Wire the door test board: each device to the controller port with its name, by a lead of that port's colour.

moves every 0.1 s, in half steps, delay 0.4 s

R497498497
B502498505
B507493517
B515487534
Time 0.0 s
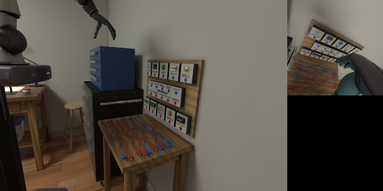C512 R434462489500600500599500512096t515488623i521606624m504606625r487607622l472604602e354393414

B522481549
R506500495 B526477560
B529475566
B529476567
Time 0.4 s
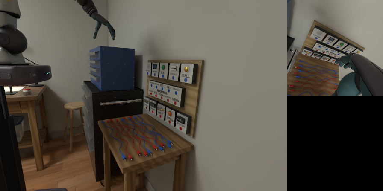C512 R433462492500600500599500517096t515488623i521606624m504606625r487607622l472604602e356393412

B527478563
B523481554
B518485541
B511490525
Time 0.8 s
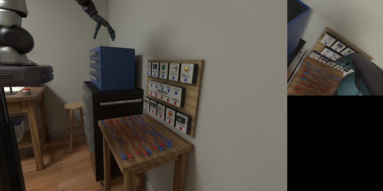C512 R430462500500600500594500535096t515488623i521606624m504606625r487607622l472604602e370393408

hold
hold
hold
hold
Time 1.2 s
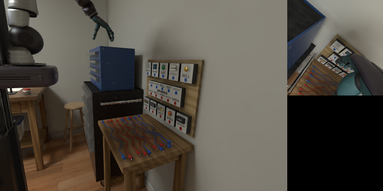C512 R427462506500600500588500547096t515488623i521606624m504606625r487607622l472604602e379393407

hold
hold
hold
hold
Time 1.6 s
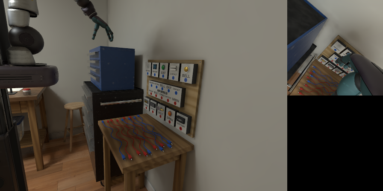C512 R426462506500600500588500547096t515488623i521606624m504606625r487607622l472604602e379393407

hold
R500504497
R500514497e500514500
R502528496e500530500
R499544496e500546500
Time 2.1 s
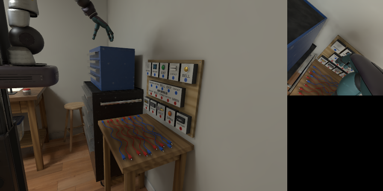C512 R426462506500600500588500547096t515488623i521606624m504606625r487607622l472604602e379393407

R502558496e501554502
R499566496e501556502
R500562497e501556502
R500556497e500556500
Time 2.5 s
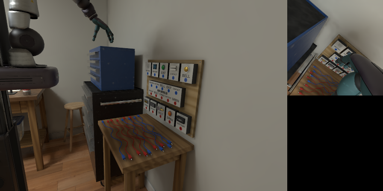C512 R427466506500600500588500547096t515488623i521606624m504606625r487607622l472604602e379397407

R500554497e500556500
R500554497e500556500
R500554497e500556500
R500554497e500556500
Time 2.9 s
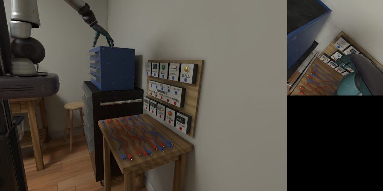C512 R427476506500600500588500547096t515488623i521606624m504606625r487607622l472604602e379406407

R499554496e500556500
R499552496e500556500
R499554496e500556500
R500552497e500556500
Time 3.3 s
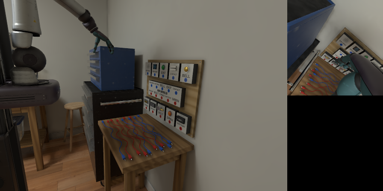C512 R427484506500600500588500547096t515488623i521606624m504606625r487607622l472604602e379413407

R500544497e499556498
R500528497e499544498
hold
hold
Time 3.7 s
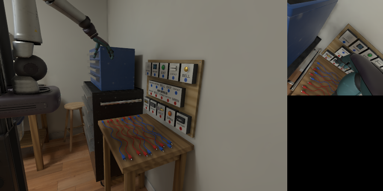C512 R427494506500600500588500547096t515488623i521606624m504606625r487607622l472604602e379424407

hold
hold
Rm500499500
Ri498500500m500488501r500494501l500499500
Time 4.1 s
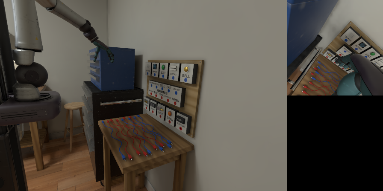C512 R427498506500600500588500547096t515488623i521606624m504606625r487607622l472604602e379429406

Ri496500500m500457488r500467498l502482507
Ri495500500m502442464r502438474l505451500
Rm502454454r502443453l507437475
Ri498500500m502478464r503467451l505454453
Rr502492471l503482460
R500500497m500498493l500499479
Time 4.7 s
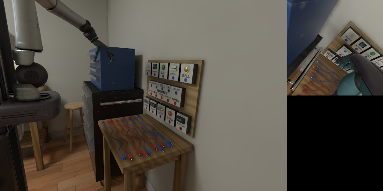C512 R427498506500600500588500547089t515488623i518605624m504578621r487586622l473595606e379429406

Rm500500495l501500496
R508508493503500500500t500510501i499489501r500501495l501501496
R525522484508500501500t500512501
R548542472515502503500t500513501i500487501
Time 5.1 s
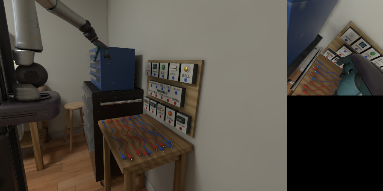C512 R427498506500600500588500547071t515488623i516605624m506543578r490540571l478538564e379429406

R568560460525504505500t500512500i500487500r500500499
R582574448532508507500t500513500i500487500
R587580436539512506500t500513500i500488500
R585578427544516505500t500512500i500488500
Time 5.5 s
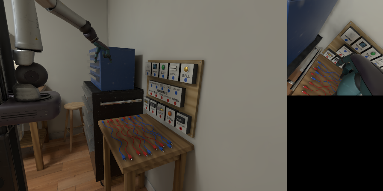C512 R429500505500600502588499547056t515498624i515595625m506544574r490540566l479539560e378429406

R578570425547520502500t500511500i500488500
R570560425547524502500t500509500i500488500
R562550428545528501500t500509500i500495500
R556542431544530499500t500509500i500495500
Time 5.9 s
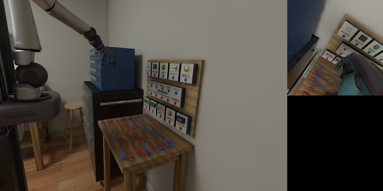C512 R441512498497598519590495542035t515512624i515580625m506544574r490540566l479539559e375429404

R553536436541532499500t500500499
R550534439538534499500t500505499i501490498m500500499r500500499l500500499
R550532441537536500500t500501500i500498500m500500501r499500500l500499500
R551534446534538500500t501508499i501494498m500500499r500500499l500500499
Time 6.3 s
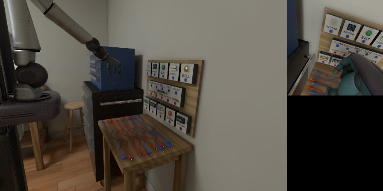C512 R453522487499590544595487528018t515523624i515569625m506543574r490540566l479539559e376429405

R551538449531540500500t500501501i499502501m500500501r500500501l500500501
R552542453530542501500t500503499i500497499r500501500
R553548454525546502500t499498501i499503501r500500501
R554554459521548503500
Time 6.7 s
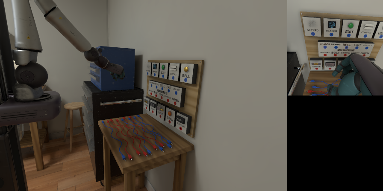C512 R461527479510578561598483506010t515528624i516563625m506543574r490540566l479539559e382429407

R554562462517550504500
R554570467512550505500
R552578471510550505500
R551582477507550505500
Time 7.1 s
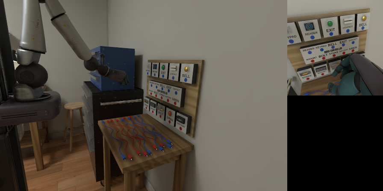C512 R470533472525568569597485480008t515530624i516563625m506543574r490540566l479539560e395432412

R548586482504552505500
R545586485501552504500
R541586489500552503500
R538582492498552501500
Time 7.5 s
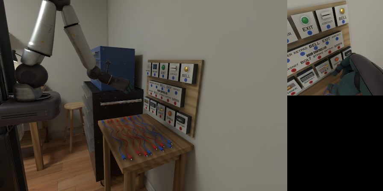C512 R480545467541563565588490454010t515528625i515565625m506543574r490540566l479539560e411438421

R534578494500552500500
R532572494500552500500
R529566494502552499500
R526558494502552499500
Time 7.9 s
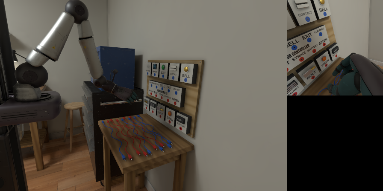C512 R488559465557564552572493431010t515528625i515565625m506543574r490540566l479539560e423449434

R525552492504552499500
R523546490504552499500
R522540489504552499500
R522536489506550500500
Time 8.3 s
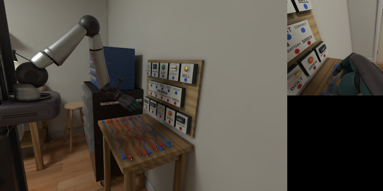C512 R494570463570563534549493413010t515528625i515565625m506543574r490540566l479539560e431461444

R519530489506550500500
R515528487507548502500
R511524488507544502500
R507520489505538503500
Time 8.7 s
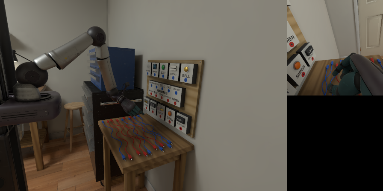C512 R499578461577562513521494402010t515528625i515565625m506543574r490540566l479539560e436471449

R503516492505532503500
R502512493505524503500
hold
R500502497501506502500
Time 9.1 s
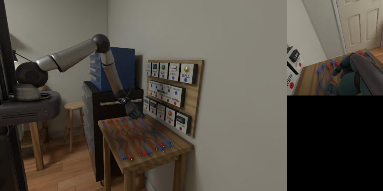C512 R501583459578563495495498400010t515528625i515565625m506543574r490540566l479539560e440478450

hold
hold
hold
hold
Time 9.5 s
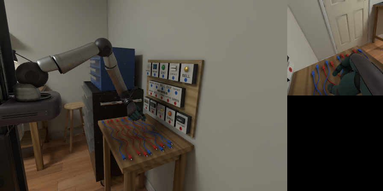C512 R502585458575564487483500402010t515528625i515565625m506543574r490540566l479539560e442481450

hold
R499496496
hold
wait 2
R511494485500502500500
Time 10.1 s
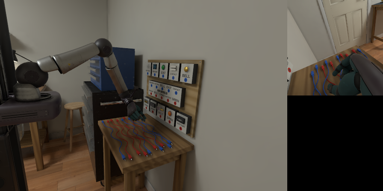C512 R502585458575565486482500402010t515528625i515565625m506543574r490540566l479539560e442481450

R525494474501506502500
R543510455501512502500
R557534443501516504500
R570556435501520504500
R580566434502522506500
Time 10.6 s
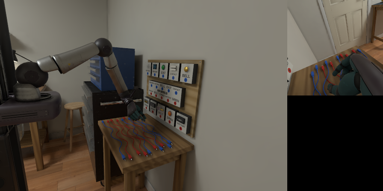C512 R502584457575565486482500402010t515528625i515565625m506543574r490540566l479539560e442481449

R591562446502524506500
R599552462502524506500
R597542481504520505500
R587534494503514503500
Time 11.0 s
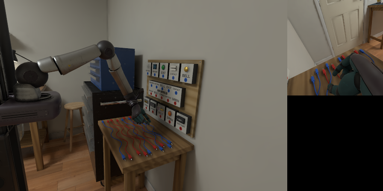C512 R512590448572566480473500404010t515528625i515565625m506543574r490540566l479539560e449489445

R568530500501508502500
R550526500500504500500
R529518497
R513510497
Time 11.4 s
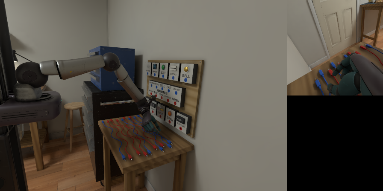C512 R525598442567569472462500408010t515528625i515565625m506543574r490540566l479539560e454502442

hold
hold
hold
hold
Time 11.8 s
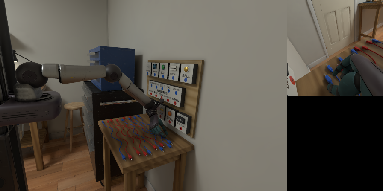C512 R535603442565569470458500409010t515528625i515565625m506543574r490540566l479539560e455516443

R510506481
R520516465503502500500
R521524463
R515530474
R507528489500500500500
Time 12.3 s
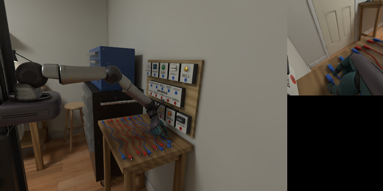C512 R536603442566569470458500409010t515528625i515565625m506543574r490540566l479539560e455517442

R503522495
hold
hold
hold
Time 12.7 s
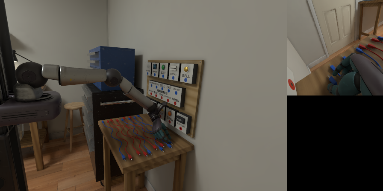C512 R539608437565570470457501409010t515528625i515565625m506543574r490540566l479539560e456522440

hold
hold
Rt500506500i500496500
hold
R499500498t499506500i500495500
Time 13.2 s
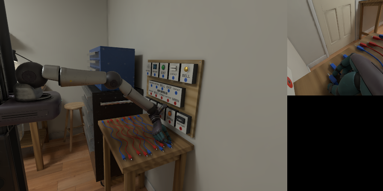C512 R539609437565569470458501409010t515529625i515565625m506543574r490540566l479539560e456524440

Rt499506499i500495500
Rt500506498i501495499r500500499
Rt500515495i502486495m500500497r500500497l500500498
Rt502524491i504477491
Rt501518494i503483494m500500497r500500497l501500497
Rt501511497i502490497m500500497r500500497l501501497
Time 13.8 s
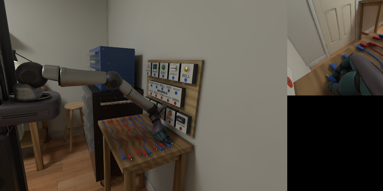C512 R539609437565569470458501409003t516534625i515561626m506543574r490540566l479539560e456524440

Rt500510497m500500497r500500497
Rm500500497r500500497l500500498
Rm500500497r500500497l500500498
hold
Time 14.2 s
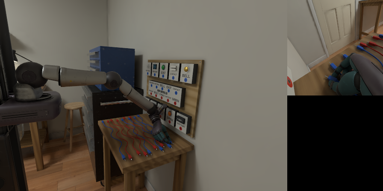C512 R539609437565569470458501409000t516537624i516559625m506544571r490540563l479539557e456524440

Rm500500497r500501497l500501498
hold
R493490498500498500500m500500497l500501498
R483472496500496500500
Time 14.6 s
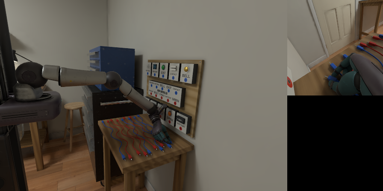C512 R539609437565569470458501409000t516536624i516559626m506544567r490540559l479540554e456524440

R468450496502490499500m500501498r499501499l500501498
R446432499504484499500
R423426503506474498500t503514496i502486495m500501499
R406422510509464498500t503516494i502484493r500502499e466330495
R395422519510458499500t504519493i503481492
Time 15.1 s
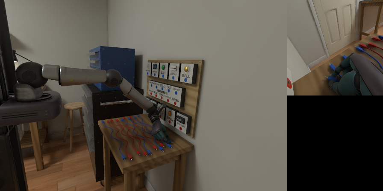C512 R537606437566569471460501409000t514537624i516559626m506544564r490541557l478541552e456517440

R395420532510454499500t504520492i503479491
R406416544511454501500t504522491i504477491
R419410559511452501500
R434404570511452501500
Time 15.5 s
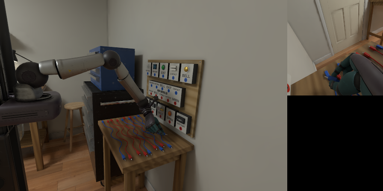C512 R525594440571569487477505403000t515537624i516559625m506545563r490543556l478542551e452490438

R446402578510454502500t504519492i504480491
R457400585510454502500t503512496i502486495m500500499
R465400588510456502500t503509497i502490496
R472400590510456502500
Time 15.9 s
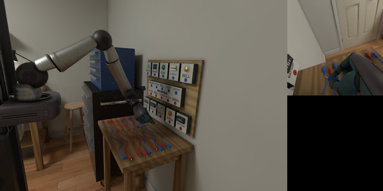C512 R511580449572569510503511401000t515538624i516559626m506545563r490543556l478542551e442469437

R479400592508458503500
R484400595508458503500
R491402597508458503500
R501404599510458505500
